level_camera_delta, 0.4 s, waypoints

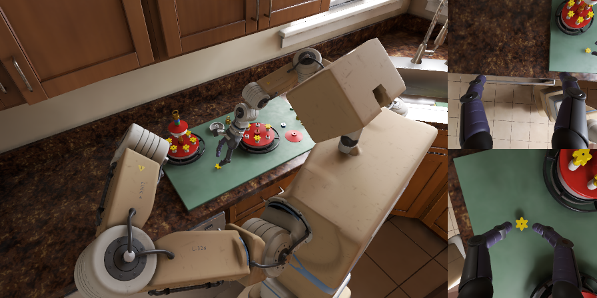R -53 851 806, -44 89 -10, -23 0 97, 35, tips 0 -26 146, 0 26 147. L -266 623 495, -28 88 38, 81 0 59, 126, tips 0 75 146, 0 -74 147. Base. Camera 917, -3 70 71, 100 4 0

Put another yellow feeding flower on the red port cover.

R495539498500496502501t500500500i500501500 L501500500 B500500500
